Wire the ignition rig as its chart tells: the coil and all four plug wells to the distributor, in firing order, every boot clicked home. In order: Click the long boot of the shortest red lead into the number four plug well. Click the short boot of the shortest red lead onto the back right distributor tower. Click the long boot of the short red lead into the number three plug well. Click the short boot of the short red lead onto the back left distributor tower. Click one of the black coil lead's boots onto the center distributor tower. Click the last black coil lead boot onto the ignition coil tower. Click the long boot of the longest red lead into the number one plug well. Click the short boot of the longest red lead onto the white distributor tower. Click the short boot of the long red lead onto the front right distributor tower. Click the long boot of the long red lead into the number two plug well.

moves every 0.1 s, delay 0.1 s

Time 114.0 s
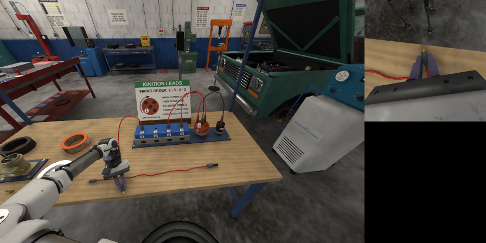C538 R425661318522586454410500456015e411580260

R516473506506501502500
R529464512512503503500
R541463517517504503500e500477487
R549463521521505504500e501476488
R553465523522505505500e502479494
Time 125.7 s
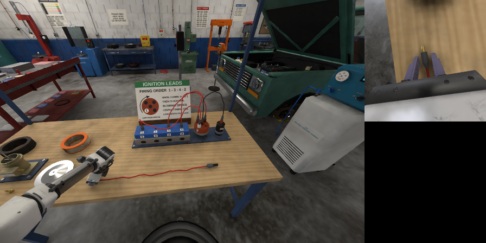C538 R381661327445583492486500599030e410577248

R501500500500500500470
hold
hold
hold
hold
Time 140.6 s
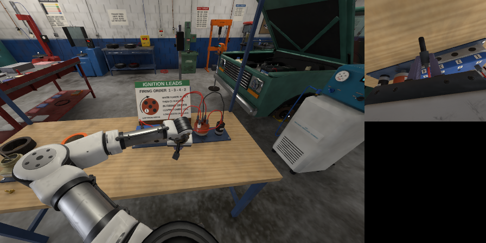C538 R491628356490592539401493492021e420567286

R446491522520497501500e482515450
R453492532520497501500e489518466
R463494540519497501500
R473496545517497501500
R482497547516497501500e501527512
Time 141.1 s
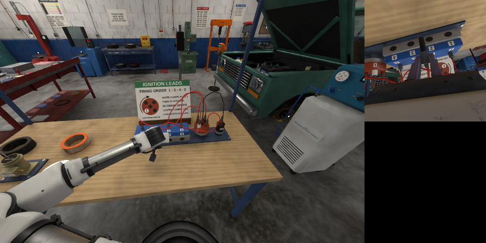C538 R465623369486573567401495484021e412574263

R487498547515497500500
R490498545513497500500e506521521
R492499542510498500500e507516522
R494500539507499500500e508511523
R494501537505499500500e508509522
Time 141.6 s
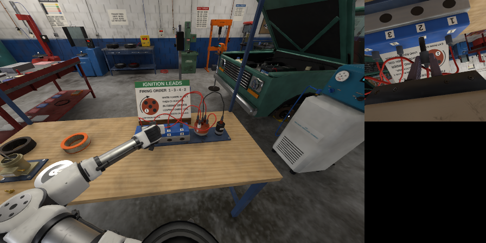C538 R457622391481555582402499479021e413585271

R494500534
R494500529
R497500518
hold
hold
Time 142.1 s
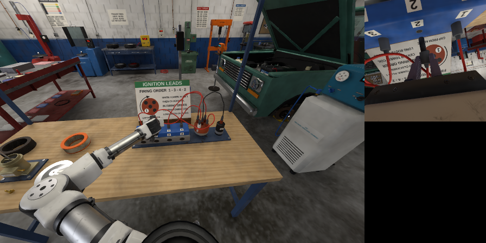C538 R454622407481551584403499478021e417587281

hold
hold
hold
R500507501
R500513502
R500515502
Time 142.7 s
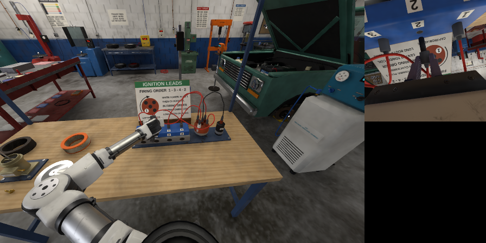C538 R454625407481551584403499478021e417590281

R500513501
R500514500e501507500
R500520500e501507500
R500528501
R499535501
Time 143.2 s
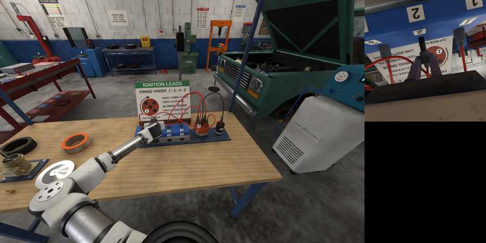C538 R454627408480547586402499478021e417593282

R499542503
R498547505
R499500506500500500500e500498501
R500480503e498493498
Re498494498
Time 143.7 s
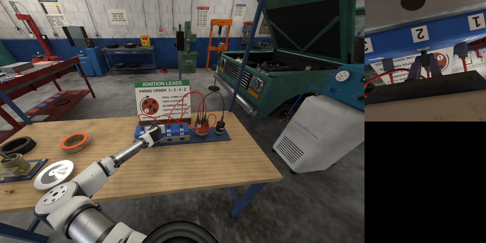C538 R454631406480548585403499478021e418597279

hold
R500502502501500500500
hold
hold
R500500500
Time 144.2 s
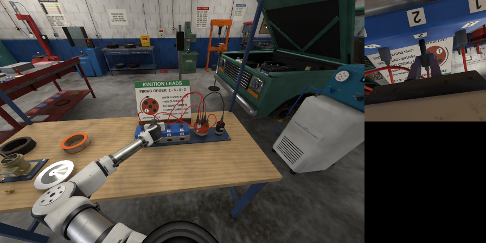C538 R454628408480544587402499478021e418596280

R500496500
R500491500
R500488500
R500488499
R500492500
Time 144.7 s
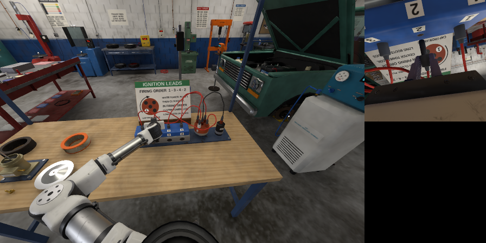C538 R454625408480545587402499478021e418595280

hold
hold
hold
R499505499499500499500
R499509498498500499500e500498500
R499510499
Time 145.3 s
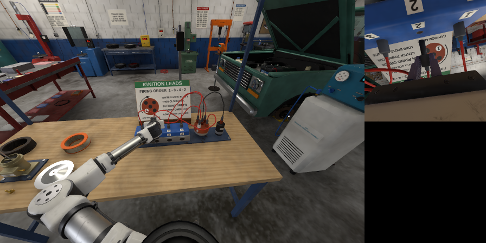C538 R454625407480546587402500478021e417594280

R500507500
hold
hold
R500500500
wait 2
R500502500
R500503500
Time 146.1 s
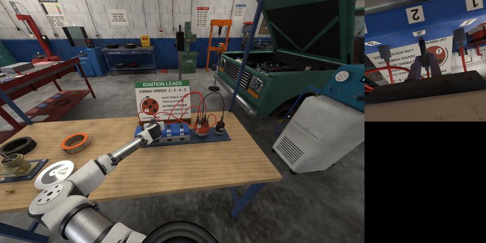C538 R454627407480546586402499478021e417594280

R500504501
R500505501
R500507500
R500508500
hold
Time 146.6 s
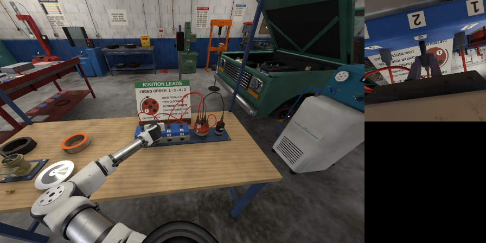C538 R454630407480546586402499478021e418596280

hold
hold
hold
R500505500
R500509500
R499512500
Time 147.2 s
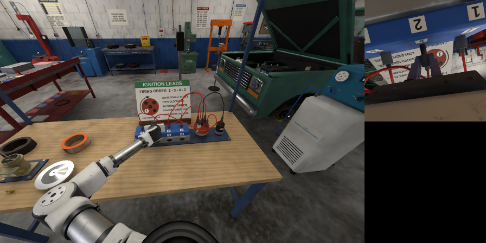C538 R454631407480547586402499478021e418597280

R499512500500500499510
R499509501499500499509
hold
R500506501
hold
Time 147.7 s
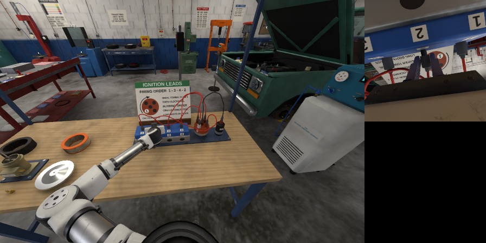C538 R453635407481546586402500478030e418600279

R501496499
R500494499e499493501
R499495500500500500470
hold
hold
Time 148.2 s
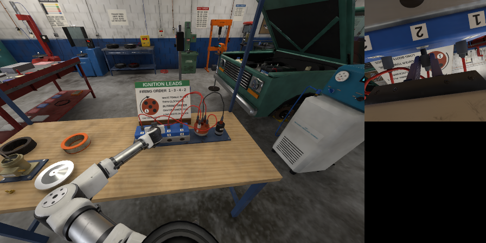C538 R454634407481547586402500478021e418599279

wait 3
R500503500
R500505500500500500511
R500506500
hold
hold
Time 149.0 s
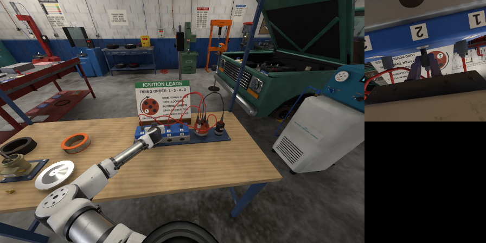C538 R454634407481546587402500478021e418599280

hold
R500501500500500500500
hold
hold
hold
R501496500
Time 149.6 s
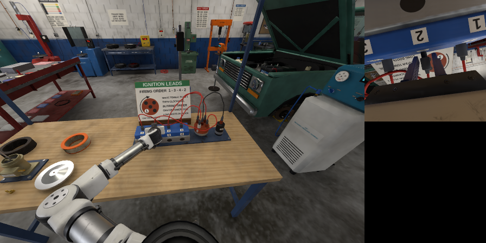C538 R454635407481547586402500478032e418600279

R501492500500500500468
R500493500
hold
hold
hold
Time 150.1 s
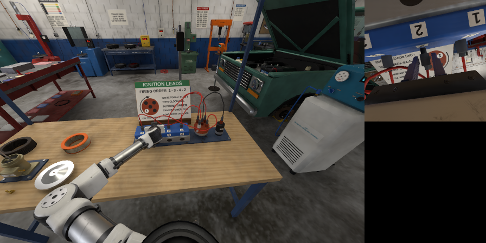C538 R454633407481547586402500478023e418599279

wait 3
R500503500
R500507500
R500512500
R500517501e502507501
R499522502e503507503
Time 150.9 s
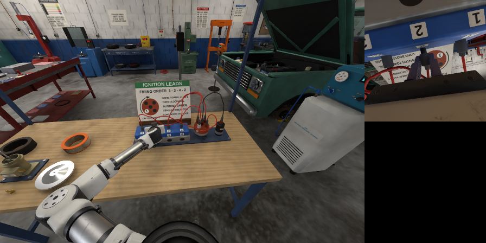C538 R454633408481545587402500478021e418600280

R499526504e503508503
R499527504
hold
hold
hold
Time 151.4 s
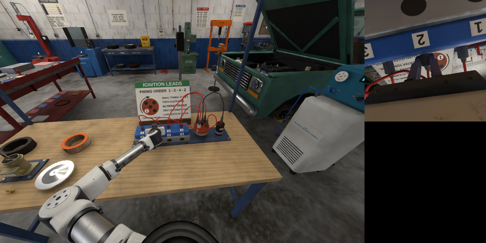C538 R454637408481545587402500478021e419602280

R500509501
R500504500
R500501500
R500498500
hold
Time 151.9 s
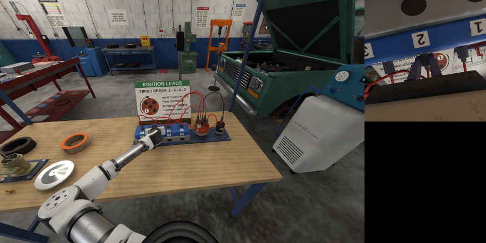C538 R454636407481546587402500478021e418601279

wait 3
R500497499
R500496499
hold
hold
R501497499
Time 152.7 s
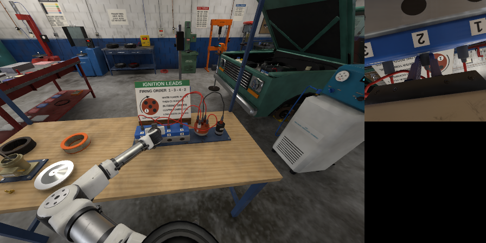C538 R454636407481547586402500478021e418600279

R501499499501500500515
hold
hold
hold
R500500499
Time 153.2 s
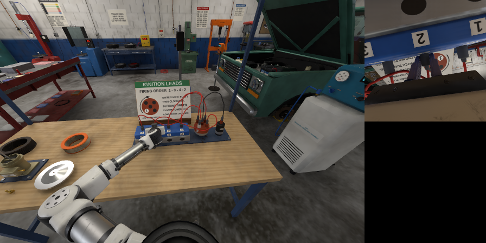C538 R454636407481547586402500478021e419601279

R499502499
hold
hold
hold
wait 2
R500502500
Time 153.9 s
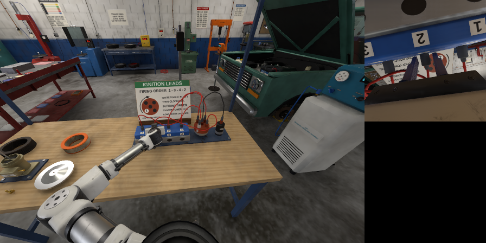C538 R454636407481546586402500478036e418601279

hold
R500502500
hold
hold
R504492485e495494491
R507483469e490489480
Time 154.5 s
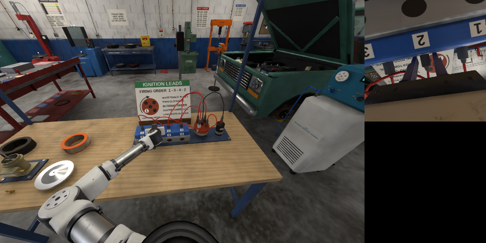C538 R454637407481546587402500478036e419601279

R509474454e487485471
R511470447499501500508e487481467
R512466444496503500500e486472463
R512462444493505500540e487458462
R512458445490508500540
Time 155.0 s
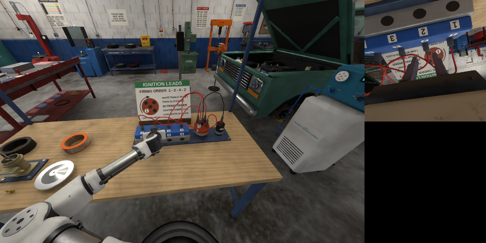C538 R459624385482548586402500480036e412593264

R513455447489510500540
R514453450488510500540
R515451452488510501540e507440460
R516449455487510500530e511444462
R518448458487510500500
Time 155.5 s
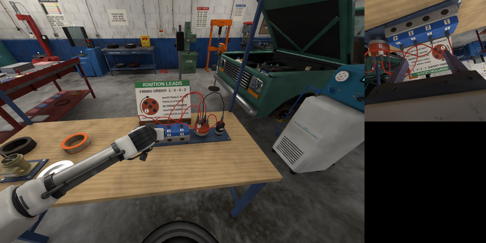C538 R466601358495563577400497495094e411565243

R524454463487511500500
R529468471488511500500
R525504487489510499500e502492512
R516537501490509499500e498504521
R508548508493506500500
